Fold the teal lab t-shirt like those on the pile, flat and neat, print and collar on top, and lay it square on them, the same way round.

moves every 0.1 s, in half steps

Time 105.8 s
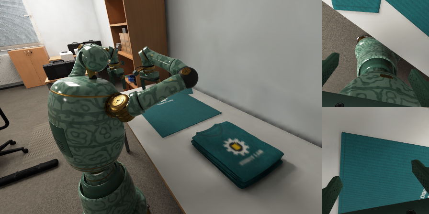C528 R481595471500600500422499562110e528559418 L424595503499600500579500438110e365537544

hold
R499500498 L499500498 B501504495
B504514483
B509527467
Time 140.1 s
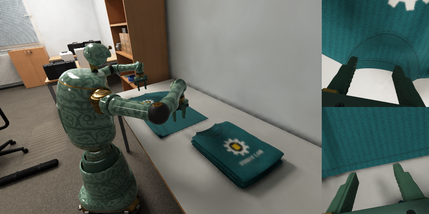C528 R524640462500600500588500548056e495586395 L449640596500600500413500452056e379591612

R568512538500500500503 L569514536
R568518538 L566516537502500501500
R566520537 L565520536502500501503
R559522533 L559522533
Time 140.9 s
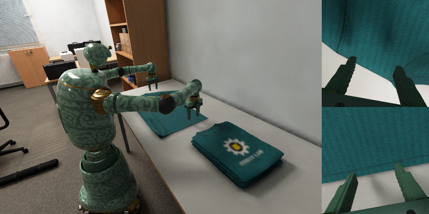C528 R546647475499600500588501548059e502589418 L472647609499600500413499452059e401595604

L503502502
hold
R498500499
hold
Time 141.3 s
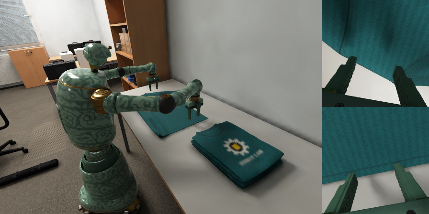C528 R547647476500600500588500548059e502589418 L473648609499600500413499452059e401596604

hold
R500504500 L498506499
R502512501 L498512499
R502520501 L498520499
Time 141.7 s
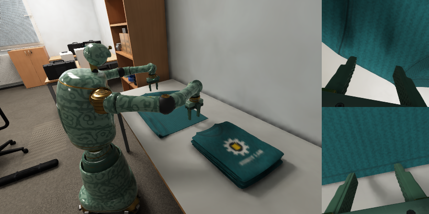C528 R547649476500600500588500548059e502590418 L473649609499600500413500452059e401596604

R502524501 L498522499499500497500
R503524499 L497524498
R504522500 L497522498
R502520501 L497520498
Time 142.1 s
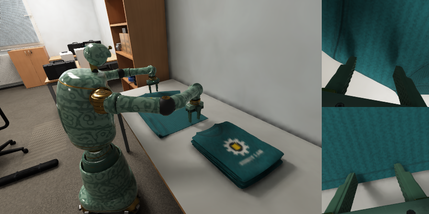C528 R548653476500600500588500548059e502592420 L472654609500600500413500452059e400599604

R502516501 L498516499
R500508500
R500502500
hold
hold
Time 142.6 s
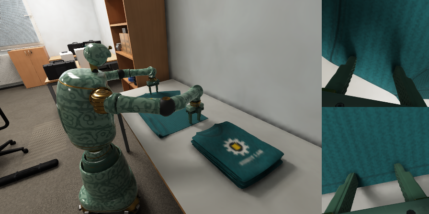C528 R549656476500600500588500548059e502594420 L472656609500600500413500452059e400600604

R498500499 L500500500
R498502499 L500502500
R498504499 L498504499
R498504499 L498506499
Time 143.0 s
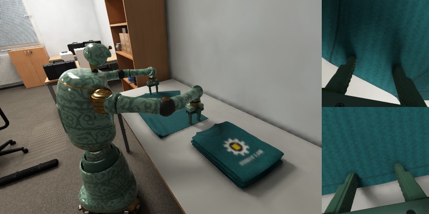C528 R549657476500600500588500548059e502594420 L472657609500600500413500451059e400601604

R498506499 L498506499
L500506500
hold
L498506499
R500506500
hold
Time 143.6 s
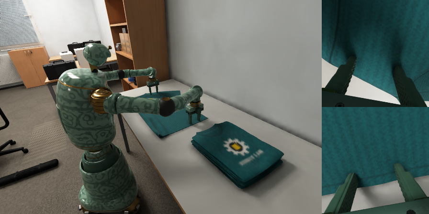C528 R549657476500600500588500548059e502594420 L472657609501600500413500451059e400601603

R498506499500500500496 L498506499500500500496
hold
R497506498499500502496 L497506498500500500495
R495506497 L497506498
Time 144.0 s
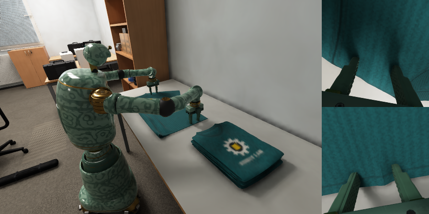C528 R548657476501600500588499548051e502594420 L472657609501600500413500451050e400601604

R495506497500500500495 L496504500500500500496
R496504495 L494506499
R496506495499500502497 L495506497500500500496
R496506495 L495506497
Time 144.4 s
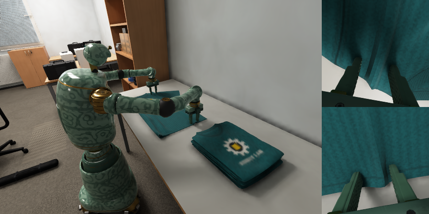C528 R548657476501600500588499548044e502594419 L472657608501600500413501451043e399601604

R495506497499500502495 L494506499500500500496
R493506496
R495506497500500500496 L494506499500500500496
R496506495
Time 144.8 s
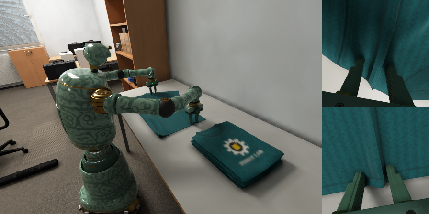C528 R547657476501600500588499548035e502594418 L471657608501600500413501452034e398601604

R496506495499500502496 L495506497502500501497
R493506496 L495506497
R495506497499500502496 L495506497499500502495
R496506495 L494506499
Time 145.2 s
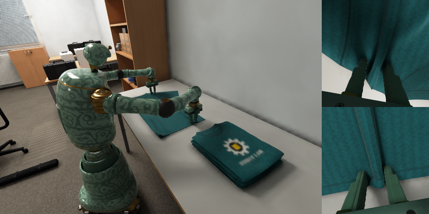C528 R546657475500600500587500549027e502594417 L470657608501600500413501451026e398601605

R496506495500500500495 L494506499500500500497
hold
R495506497499500502496 L495506497500500500495
R493506496499500502500 L495506497
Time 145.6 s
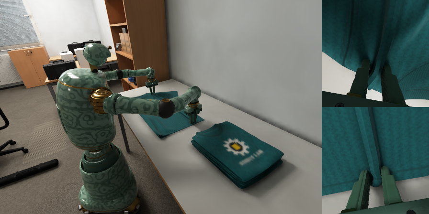C528 R546657475501600500587499549019e502594417 L469657607501600500413501451018e397601605

R495506497499500502496 L494506499499500502496
R496506495 L494506499
R496506495500500500492 L494508499502500501493
R494506494500500500492 L494506499502500501493
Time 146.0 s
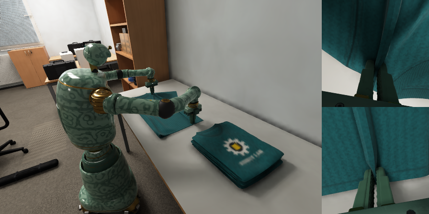C528 R545657474501600500587499549006e502594415 L469657607501600500412501452007e396601605

L494506499
R497506498
hold
L497508498
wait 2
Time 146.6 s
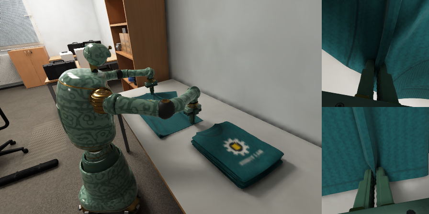C528 R545657474501600501587499549005e501594415 L468657607501600500413501451006e396601605

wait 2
R496496495 L494498499
R493486492498500503500 L489486499498500503500
R490474490 L486472497498500503495
R485464489499500502495 L484462496
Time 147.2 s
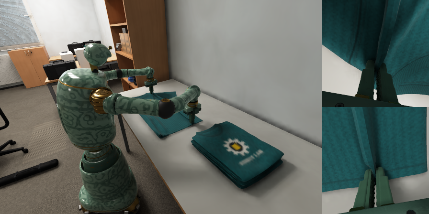C528 R543655473499600500587501549005e501593414 L467655606499600499413499452006e395600606

R482460487 L481458494
R480458487 L478458490
R478458486 L476458489
R477458485 L475460488
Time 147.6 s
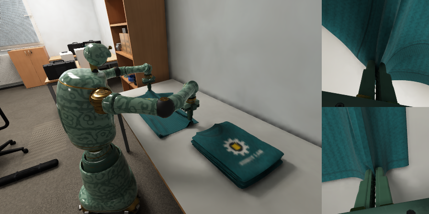C528 R540647471499600500587501549004e501588409 L463647605499600499413499452004e391595608

R474460485 L475460488
R474462485 L473460487
R474460485 L473460487
R473462483 L471462486
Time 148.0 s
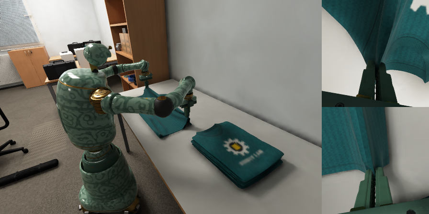C528 R534638467499600500587501549004e499584403 L457638602500600500413499452004e386590610

R471464482 L471464486
R470464483 L470464483
R470464483 L470464483
R470464483 L469464485
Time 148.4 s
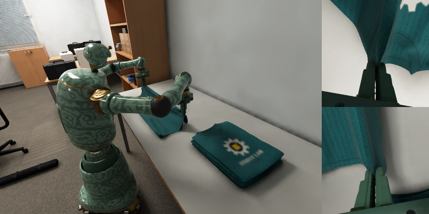C528 R529631464499600500587501549004e497581398 L452631599500600500412499452004e381586611

R470464483 L469464485
R470466483 L469464485
R469466482 L470464483
R469466482 L469466482
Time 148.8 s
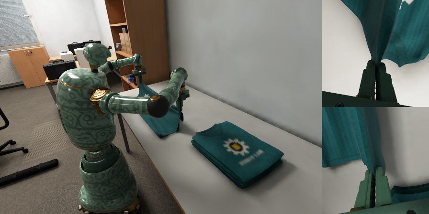C528 R522623460499600500587501549004e495578393 L445623595499600500413499452004e376582612

R469466482 L469466482
R469466482 L469466482
R467468481 L466466483
R467468481 L466468483499500502500
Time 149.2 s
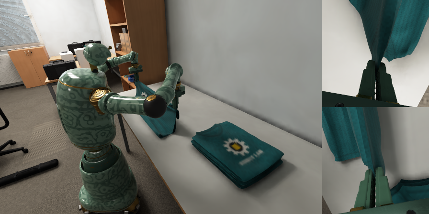C528 R516616457499600500587501549004e492576389 L438616591499600500413499452004e372578612

R469470482498502503500 L469468482498500503500
R472472484497502505500 L472472484497500505500
R479478488 L479478488
R484486491496500503500 L483484493
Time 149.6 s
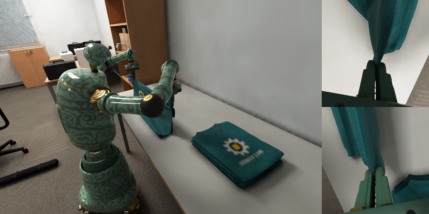C528 R510610454497600499588503548004e490574387 L433611588497600498413497452004e368575612

R491492495 L491492495499500502500
hold
R500500500500500500500
hold
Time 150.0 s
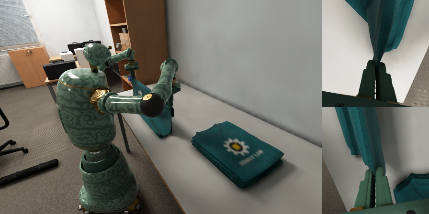C528 R509610453496600498588505548004e490573387 L432610588496600498413496452004e368574612

hold
hold
hold
hold
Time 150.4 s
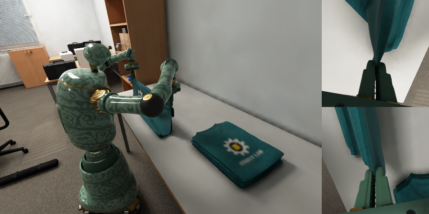C528 R509610453496600498588504548004e490573387 L432610588496600498413496452004e368574612

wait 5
R498498499 L497496501
R493492496 L492490498
R486486492499498502500 L486484492501500503500
R481478489498498503500 L479478488500500504500
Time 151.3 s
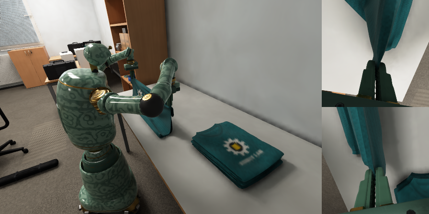C528 R508609453496600498587505548004e489573386 L431609587496600498413496452004e367573612

R477476487497500505500 L477474487497500505500
R474476485e497496498 L475474488497500505500e482464492
R472476484497500505500e491492491 L474476485497500505500e472438484
R472480484497500505500 L472476484497500505500e465420476
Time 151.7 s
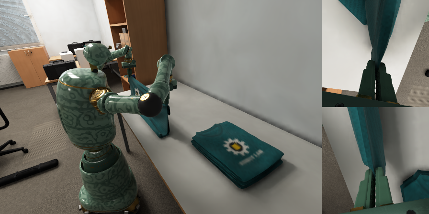C528 R503603450493600496587508549004e488571385 L425603584492600496413491452004e364565610

R472482484497500505500 L472480484497500505500e462408465
R470482483497500505500 L473484487e461402455
R472484484497500505500 L481490494e471434465
R481490489
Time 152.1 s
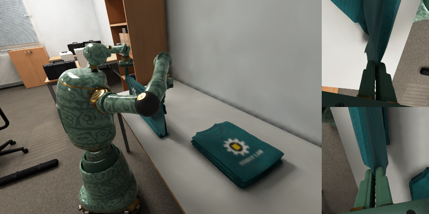C528 R497600446489599494587512549004e486569382 L421600581490599495413489452004e356548603

hold
R500498500499500502500
hold
hold
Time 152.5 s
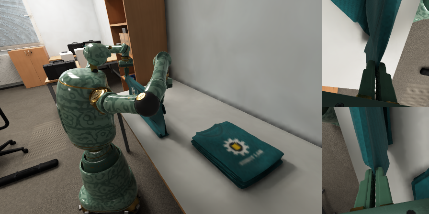C528 R496599446488599494586513549004e486569382 L420600581490599494413488452004e356548603

hold
hold
hold
L498498499
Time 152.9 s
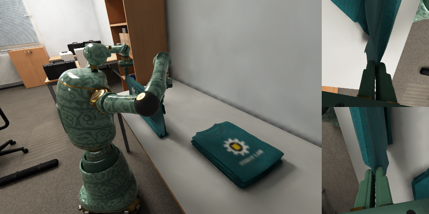C528 R496599446488599494586513549004e486569382 L420600581490599494413488452004e356548603

hold
hold
hold
hold
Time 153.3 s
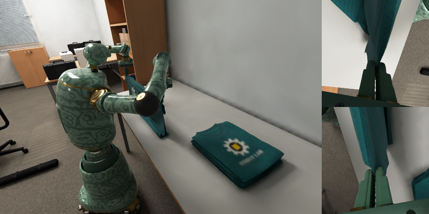C528 R496599446488599494586513549004e486569382 L420600581490599494413488452004e356548602

hold
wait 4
R493496496504502493500 L493492496503500495500e491512504
R486494492506502485500 L487484490506498490500e479524509
R481492489507502483500 L481484489507498488500e475530511
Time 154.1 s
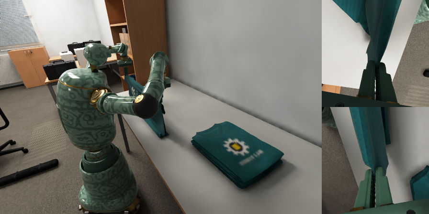C528 R494599445495600497587506548004e485570380 L419598580495600497413494451004e354550603

R483492490507500488500 L481490489506500490500e476528510
R483496490506500490500 L481498489506500490500e478526506
R483500490505500491500 L481500489505500491500e478526506
R481498489504500493500 L478498490504500493500e481524505
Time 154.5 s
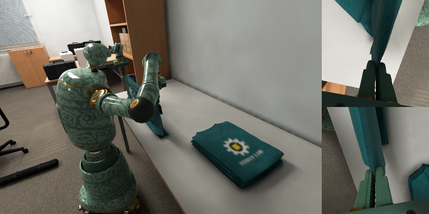C528 R491598443502600502587497548004e481572376 L415598578502600501413503451004e349556605

R483498490503500495500 L480498491503500495500e485520503
R490500494 L488500493e492512502
hold
hold
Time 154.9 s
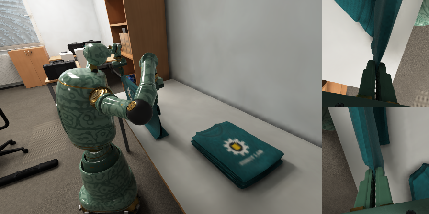C528 R489598442504600503587495548004e480572374 L413598577504600502413505451004e347559606

hold
hold
R498498499
hold
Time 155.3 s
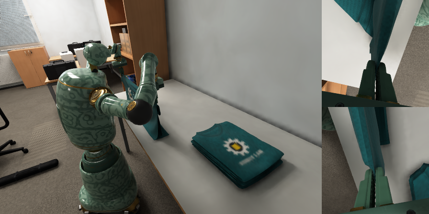C528 R489598442504600503587495548004e480572374 L413598577504600502413505451004e347559606

hold
hold
hold
hold
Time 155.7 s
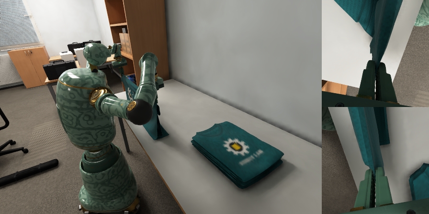C528 R489598442504600503587495548004e480572374 L413598577504600502413505451004e347559606

hold
hold
hold
hold
hold
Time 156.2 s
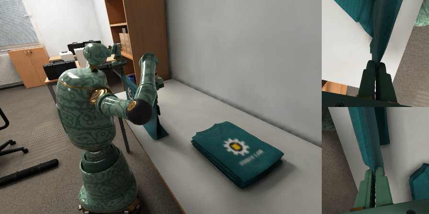C528 R489598442504600503587495548004e480572374 L413598577504600502413505451004e347559606

hold
hold
hold
hold
R501504498 L500504500
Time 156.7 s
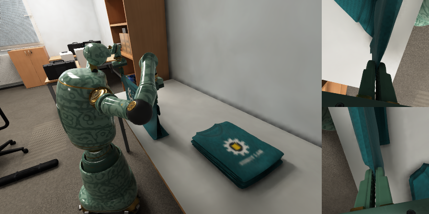C528 R489598442504600503587495548004e480572374 L413598577504600502413505451004e347559606

R503512499 L500512500
R506522501 L502522501500502500500e507522508
R509526505499500502500 L505528503499502502500e512526511
R516524509 L511526509498500503500e517520510
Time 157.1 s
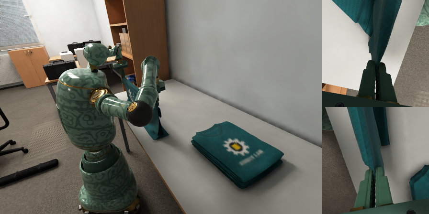C528 R490603443503600502587496548004e480574374 L414603578503600502412503452004e348562607

R521520512498500503500 L517520510498500503500e520514509
R526516515497500505500 L524516514498500503500e526508508
R531514518495500504500 L530514517497500505500
R533512519495500504500 L533514519497500505500
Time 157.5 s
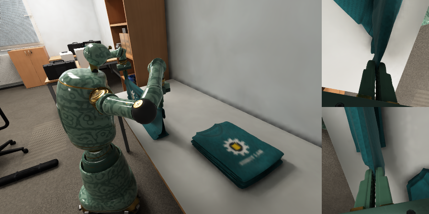C528 R496606446500600500587500548004e483574377 L419606580500600500412500452004e353564609

R532514516497500505500 L531514518497500505500
R531516515497500505500 L530516517498500503500
R528518516498500503500 L528518516498500503500
R524522514498500503500 L525522516498500503500
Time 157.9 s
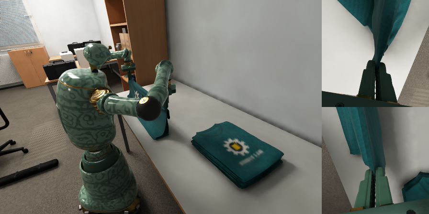C528 R503611450496600497587505548004e487574382 L426610584495600497412495452004e360563609

R523522513497500505500 L523524513497500505500
R524524511497500505500 L523524513499500506500
R524526511497500505500 L523526513499500506500
R523526513498500503500 L523526513498500503500
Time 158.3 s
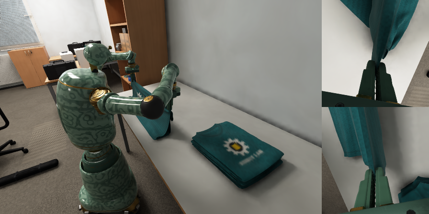C528 R507615452492600495587510548004e490575386 L430615587491600496413490452004e366564610

R521526512498500503500 L521528512498500503500
R519526511497500505500 L519528511498500503500
R519528511497500505500 L519528511497500505500
R519528511497500505500 L519528511497500505500
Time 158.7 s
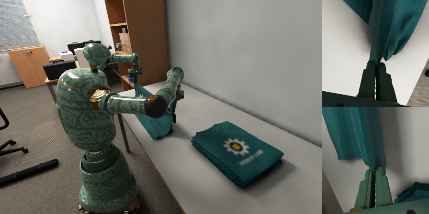C528 R512622455488599493587514548004e493577391 L435622590487599493413485452004e371566610

R517530510498500503500 L517528510498498503500
R517528507498500503500 L516528509498500503500
R515528506498500503500 L513528510498500503500
R512522507498500503500 L511522509498500503500
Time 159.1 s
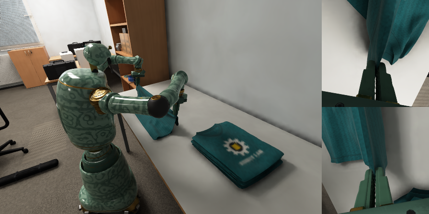C528 R516628457485598491586518548004e495579394 L439628592484598491414482452004e376568610

R507516504 L507516504
L502506501
L500500500
hold
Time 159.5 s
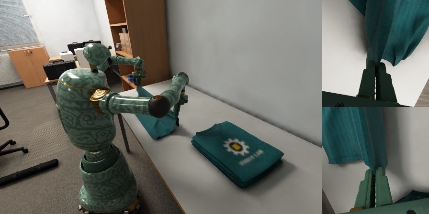C528 R517630457484598491586518548004e496580395 L440630592484598491414482452004e378569610

hold
hold
hold
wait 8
R503508502498500503500 L500506500499500502500
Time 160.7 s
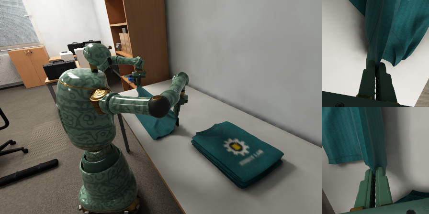C528 R517630457484598491586518548004e496580395 L440630592484598491414481452004e378569610

R507516504 L503516502498500503500
R510522506498502503500 L510524506
R514524508 L514526508499500502500
R517522510499500502500 L517522510
